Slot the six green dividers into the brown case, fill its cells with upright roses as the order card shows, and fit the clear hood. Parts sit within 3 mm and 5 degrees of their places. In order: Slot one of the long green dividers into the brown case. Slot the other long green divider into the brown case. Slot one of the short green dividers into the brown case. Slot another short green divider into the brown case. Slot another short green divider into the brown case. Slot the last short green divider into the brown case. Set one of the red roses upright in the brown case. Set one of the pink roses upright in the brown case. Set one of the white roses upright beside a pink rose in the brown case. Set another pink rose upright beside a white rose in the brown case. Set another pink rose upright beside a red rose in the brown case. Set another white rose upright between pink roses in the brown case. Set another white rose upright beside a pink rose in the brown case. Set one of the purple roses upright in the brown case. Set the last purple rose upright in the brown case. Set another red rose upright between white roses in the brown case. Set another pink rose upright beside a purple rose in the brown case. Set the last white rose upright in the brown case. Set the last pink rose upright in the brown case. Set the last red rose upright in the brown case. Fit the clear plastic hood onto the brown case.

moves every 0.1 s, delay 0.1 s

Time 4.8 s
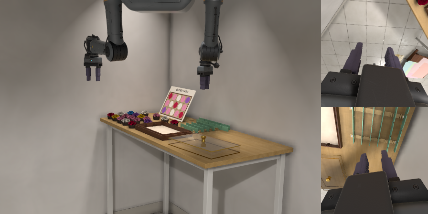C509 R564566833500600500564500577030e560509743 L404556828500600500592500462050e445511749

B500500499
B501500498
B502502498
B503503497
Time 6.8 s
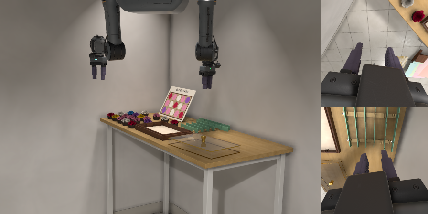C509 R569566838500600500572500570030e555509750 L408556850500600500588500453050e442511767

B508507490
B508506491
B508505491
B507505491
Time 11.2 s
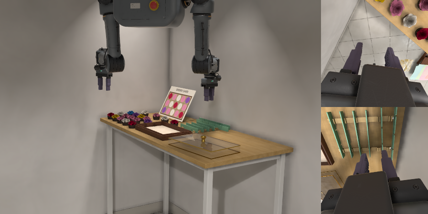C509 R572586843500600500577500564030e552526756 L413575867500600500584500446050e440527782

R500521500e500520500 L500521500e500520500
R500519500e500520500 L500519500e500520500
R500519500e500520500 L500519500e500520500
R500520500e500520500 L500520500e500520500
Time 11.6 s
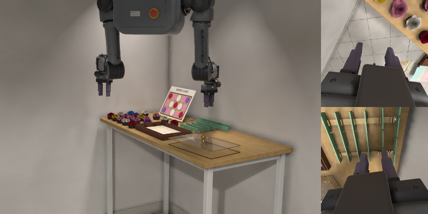C509 R572595843500600500577500564030e552534756 L413584867500600500584500446050e439536782

R500520500e500520500 L500520500e500520500
R500520500e500520500 L500520500e500520500
R500520500e500520500 L500520500e500520500
R500519500e499520500 L500519500e500520500
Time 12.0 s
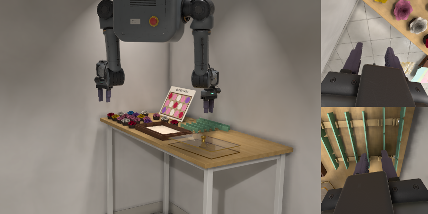C509 R572605843500600500577500564030e552546756 L413594868500600500584500446050e439547782

R500519500e500520500 L500519500e500520500
R500519500e499520500 L500519500e501520500
R500515500e498520500 L500515500e502520501
R500509500e498515500 L500509500e502515501
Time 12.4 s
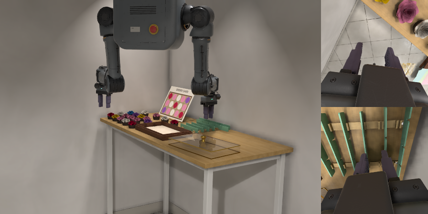C509 R572612843500600500577500564030e552552756 L413602867500600500584500446050e440554782

hold
hold
hold
hold
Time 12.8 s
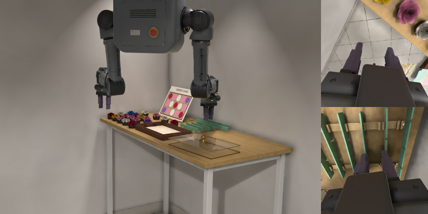C509 R572614843500600500577500564030e551556756 L413603868500600500584500446050e440558783

hold
R505501504500503500500
R511501507500505500500
R512500508500505500500
R510500506500505500500
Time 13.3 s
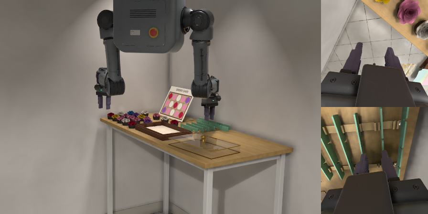C509 R575614844500600500580500560030e552556758 L413603867500600500584500446050e440558783

R507500504500504500500
R505501502
hold
R501500501
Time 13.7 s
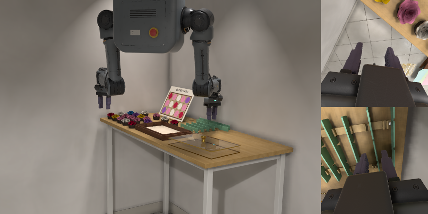C509 R578614846500600500583500556030e554555760 L413603867500600500584500446050e440558783

hold
R500500500
hold
hold
R500509500500501499488
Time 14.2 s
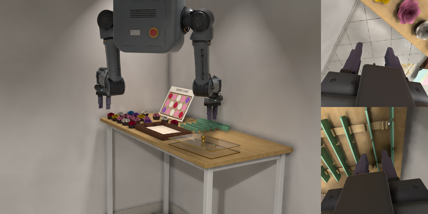C509 R578614847500600500583500556030e554555760 L413603867500600500584500446050e440558783

R500518500
R500520500
R500518500
R500511500
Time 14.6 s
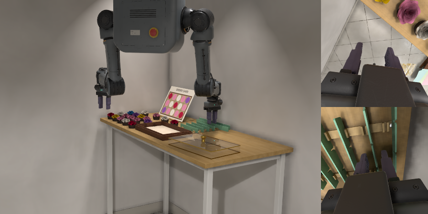C509 R578621847501600500583500555022e556555760 L413603867500600500584500446050e440558783

R500504500
hold
R500500500500500500482
hold
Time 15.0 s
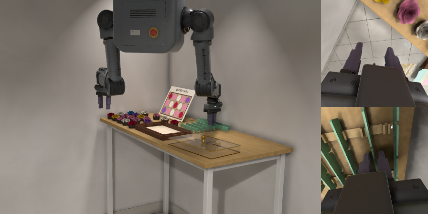C509 R578623847501600500583500555011e557555760 L413603867500600500584500446050e440558783

hold
hold
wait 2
R500489500
R498478499
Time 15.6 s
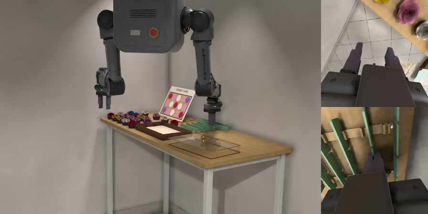C509 R578622847501600500583500555002e557555760 L413603867500600500584500446050e440558783

R490472495
R480471490
R467482483
R457495478500501500500
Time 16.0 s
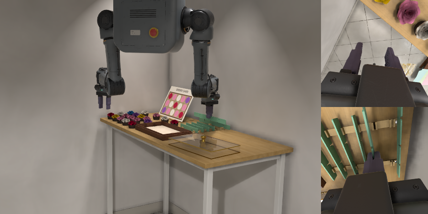C509 R572610844501600500583499555002e552556757 L413603868500600500584500446050e440558783

R452500476
R452501475
R452501476
R452500476499501501500
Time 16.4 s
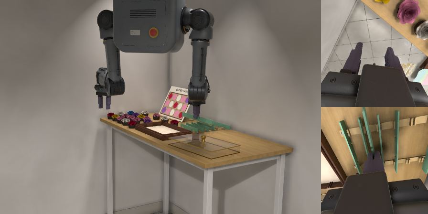C509 R551610833501600500584499555002e546558744 L413603867500600500584500446050e440558783

R452500475
R452501476
R453501476500501500500
R452500476
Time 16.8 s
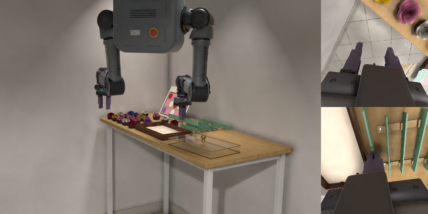C509 R530610821501600500584500554002e546558734 L413603867500600500584500446050e440558783

R452500475
R453500476
R457500478500501501500
R463501482
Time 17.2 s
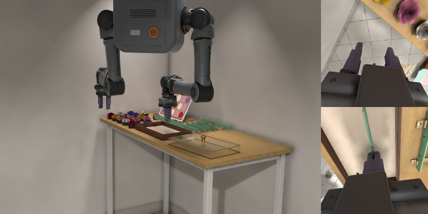C509 R509610810501600500585499553002e550558730 L413603867500600500584500446050e440558783

R474504487
R484507492
R492508496
R497506499
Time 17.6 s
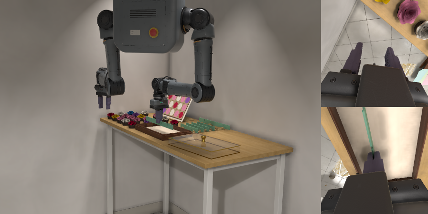C509 R498612805500600500585500552002e551558732 L413603867500600500584500446050e440558783

R500503500
hold
hold
R501502500501500500500
R500505501502500501500
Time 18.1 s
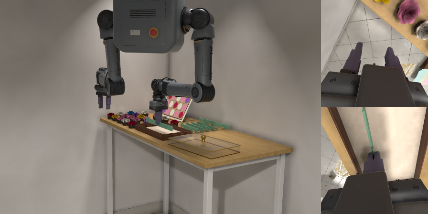C509 R498613805500600500585500552002e551558732 L413603867500600500584500446050e440558783

R500506501
R500505500501500501500
R501503499
R501502498
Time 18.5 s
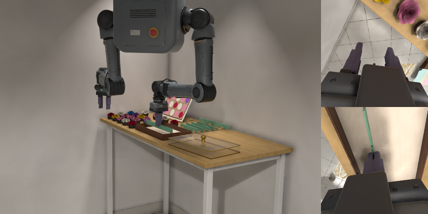C509 R498616805499600502585500552002e553558731 L413603868500600500584500446050e440558783

R501503498499500499500
R501505498
R501508498499500499500
R501512498499500499500
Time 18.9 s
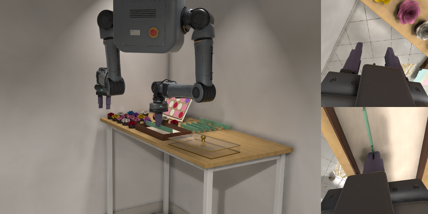C509 R498617805500600501585500552002e552558732 L413603868500600500584500446050e440558783

R501514498
R501514498
R501510498
R501504499498500499500
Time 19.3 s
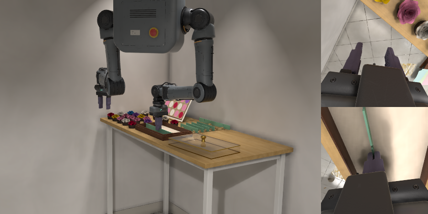C509 R498621805500600501585499552002e553558733 L413603867500600500584500446050e440558783

hold
R501504499
R501504499499500499514
hold
L500500500
hold
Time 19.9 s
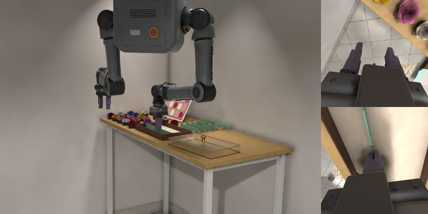C509 R498621805500600501585500552002e553558733 L413603867500600500584500446050e440558783

hold
hold
R500498500500500500514
R500490500
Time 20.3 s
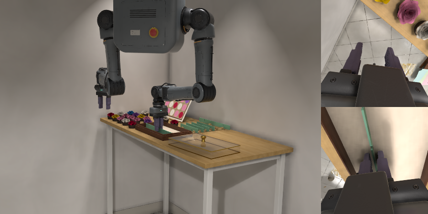C509 R498622805501600500585499552016e552558733 L413603867500600500584500446050e440558783

R502482501
R511479507
R522480513500500499500
R534487520501500498500
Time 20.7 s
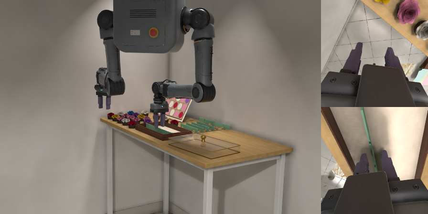C509 R502615807501600500585499552030e552558732 L413603867500600500584500446050e440558783

R541496524
R544501526501499498500
R544502526501499498500
R544501527502500498500
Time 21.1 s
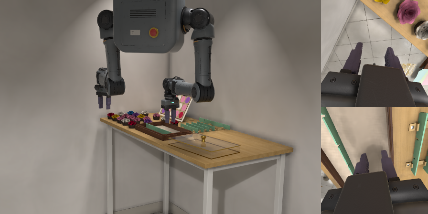C509 R517613816503600501585497552030e551558732 L413603867500600500584500446050e440558783

R544500526502500498500
R545500526501500497500
R544500526501500498500
R544500527502499498500
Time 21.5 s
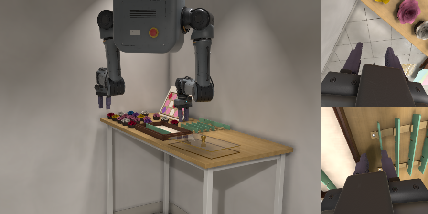C509 R537613828506600503585493553030e552558738 L413603867500600500584500446050e440558783

R544501526502499498500
R545501526501500498500
R544501526501500498500
R543500526502500497500
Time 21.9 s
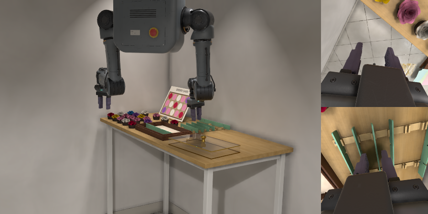C509 R559614841509600505584490553030e556557750 L413603867500600500584500446050e440558783

R543500525
R538500522501500498500
R531500519501499498500
R524500513
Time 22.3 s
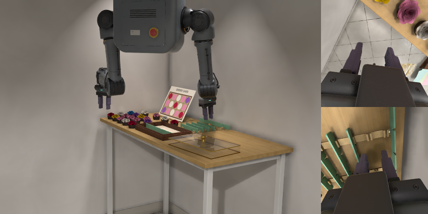C509 R575614851511599507584487553030e560555758 L413603868500600500584500446050e440558782

R517500509501500499500
R510500506
R506500503
hold
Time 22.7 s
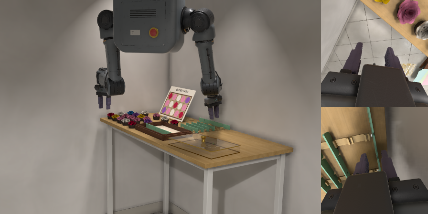C509 R584614856513599508583485554030e564553763 L413603867500600500584500446050e440558783

hold
hold
hold
R501509502500500500488
R502518503
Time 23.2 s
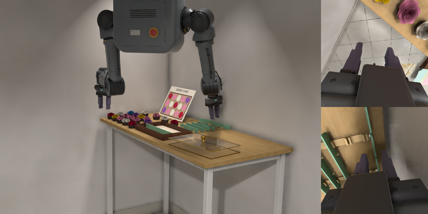C509 R584614856513599508583485553030e564553763 L413603867500600500584500446050e440558783

R502520503
R502518502
R502511500
R501503500
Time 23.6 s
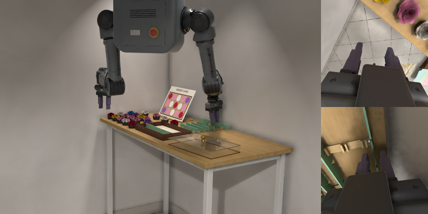C509 R585622857513599508583485553018e566552765 L413603868500600500584500446050e440558783

R500500500
R500500500500500500482
hold
R500500500
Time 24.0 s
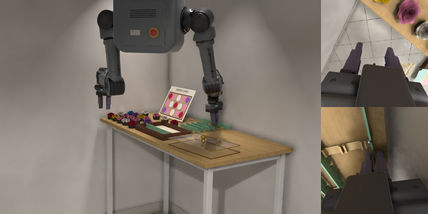C509 R585623857513599508583485553004e567552765 L413603867500600500584500446050e440558783

hold
hold
hold
R500490500
R498479499
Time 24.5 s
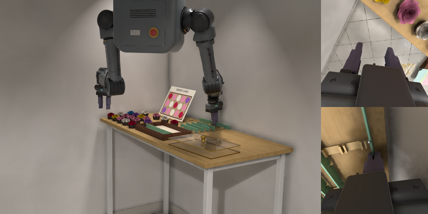C509 R585623857513599508583485553002e567552765 L413603867500600500584500446050e440558783

R492472495
R484470490500500501500
R471480482499501502500
R460494475498501502500
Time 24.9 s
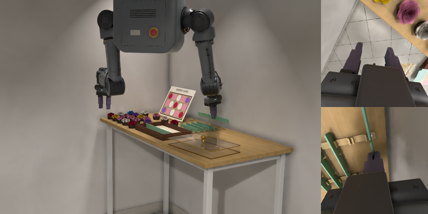C509 R581611855512599508583485553002e563554762 L413603868500600500584500446050e440558783

R455500471498500502500
R455501471498500502500
R456501472498500503500
R456500472
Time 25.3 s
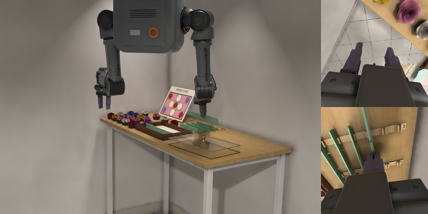C509 R563610843510599506584489553002e555557750 L413603867500600500584500446050e440558783

R456500472499501502500
R456501471498501503500
R456501472498500503500
R455500472498500502500
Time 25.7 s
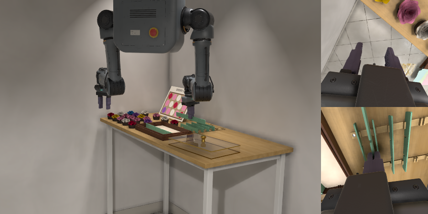C509 R543610830506600504585493552002e551558739 L413603867500600500584500446050e440558783

R456500472498501502500
R457500472499501503500
R461501475499500503500
R468501479498500502500
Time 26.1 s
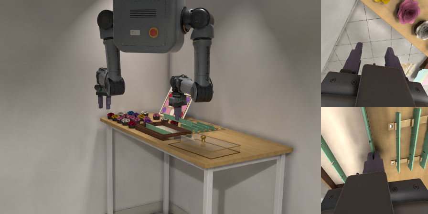C509 R524609817503600502585497552002e550558731 L413603868500600500584500446050e440558783

R478504486
R486507492
R493508496500500501500
R498506499
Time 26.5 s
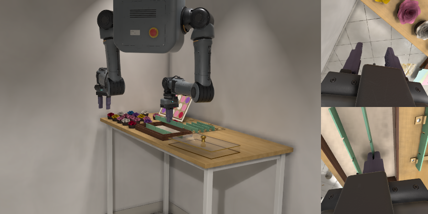C509 R513611810501600500586499552002e551557728 L413603867500600500584500446050e440558783

R500503500
hold
hold
R501502500498500499500
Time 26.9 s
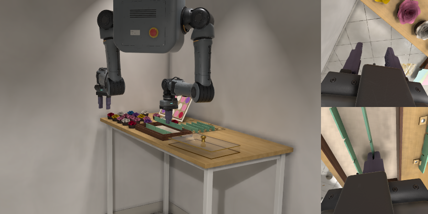C509 R512613810500600500586500552002e550557728 L413603867500600500584500446050e440558783

R501505500497500498500
R500505500
R500505500
R499504501
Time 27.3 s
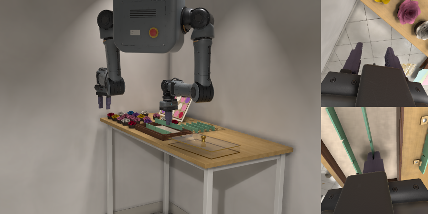C509 R513615810502600497586500552002e550558730 L413603868500600500584500446050e440558783

R499502502
R499502502500500500500
R500504500501500501500
R501508499
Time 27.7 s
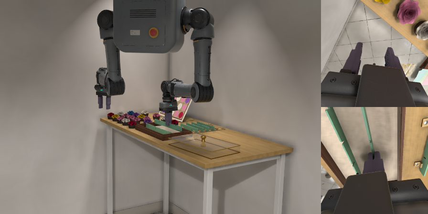C509 R512616810501600498585500552002e550558730 L413603868500600500584500446050e440558783

R501511499501500501500
R501513499
R501513499501500500500
R501508499
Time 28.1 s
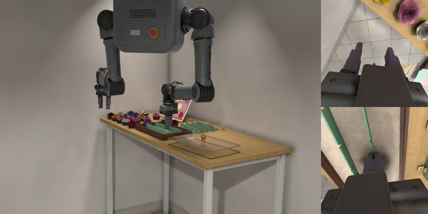C509 R512621810500600499585500552002e551558730 L413603868500600500584500446050e440558783

hold
hold
R500501500500500500514
hold
hold
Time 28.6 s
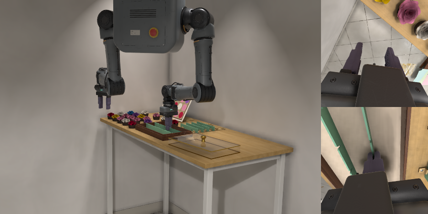C509 R512622810500600500585500552002e552558730 L413603868500600500584500446050e440558783

hold
R500498500
R500492500
R500485500
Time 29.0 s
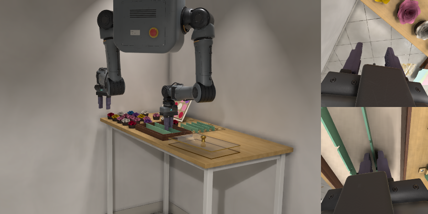C509 R512622810500600500585500552016e552558730 L413603867500600500584500446050e440558783

R500477500
R500471500
R500474500
R500482500
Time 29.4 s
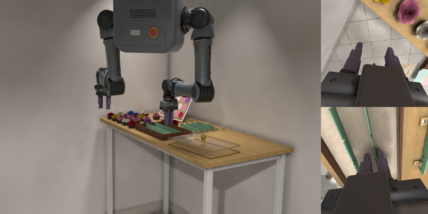C509 R512611810500600500585500552016e550557728 L413603867500600500584500446050e440558783

R500491500
hold
hold
hold
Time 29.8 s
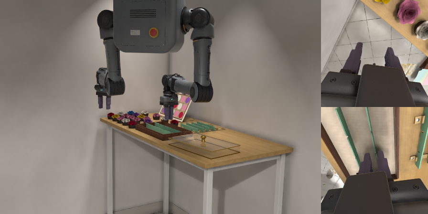C509 R512607810500600500585500552016e549557728 L413603867500600500584500446050e440558783

B501502495
B503509481
B506518464
B508523452
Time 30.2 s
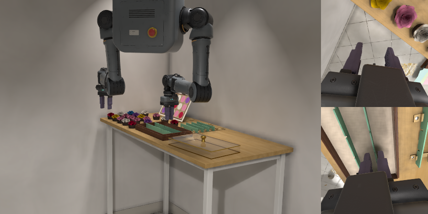C509 R513608810500600500587500549016e547557727 L416604872500600500582500442050e439558785

B509523452
B507518462
B503509480
hold
